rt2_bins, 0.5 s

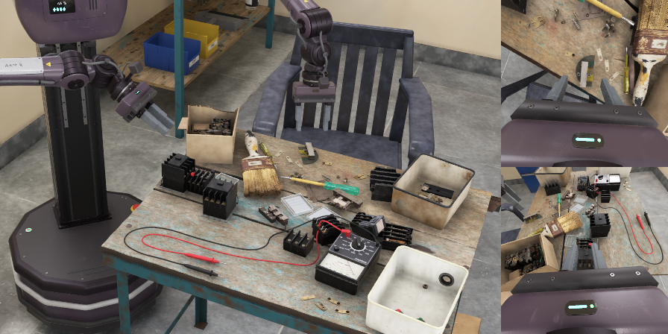R 428 151 168, 56 62 -55, 74 -67 -1, 25. L 423 569 91, 21 -6 -98, -29 -96 -1, 64. Camera 1922 -282 1086, -76 34 -55, 38 92 5

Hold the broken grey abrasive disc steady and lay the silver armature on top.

0 128 128 128 128 128 128 197 111 133 162 112 76 130 107
